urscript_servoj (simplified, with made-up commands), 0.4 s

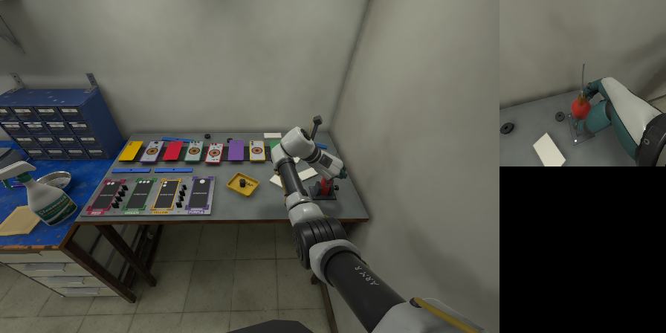R joints 46 6 50 -44 -100 140, 568 -436 133, 36 -40 -84, -75 -66 0, 41, tips 15 18 124, 24 73 125, 7 76 125, -10 41 56, -22 42 51. Torso joints 375. Base. Head -13 42. Camera 85 -22 682, 71 -16 -69, -22 -98 0
servoj([0.7944, 0.0975, 0.8762, -0.7667, -1.7388, 2.4432])
rq_move(146)
set_thumb([0.015, 0.018, 0.124])
set_index([0.024, 0.073, 0.125])
set_middle([0.007, 0.076, 0.125])
set_ring([-0.010, 0.041, 0.056])
set_little([-0.022, 0.042, 0.051])
set_torso([0.375])
set_base([0.000, 0.000, 0.0000])
set_head([-0.2219, 0.7330])

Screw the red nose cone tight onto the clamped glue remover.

servoj([0.4933, 0.1987, 1.3902, -0.5555, -1.4674, 1.8935])
rq_move(141)
set_index([0.024, 0.075, 0.125])
set_ring([-0.010, 0.040, 0.062])
set_little([-0.022, 0.040, 0.056])
set_base([0.000, 0.000, -0.0002])
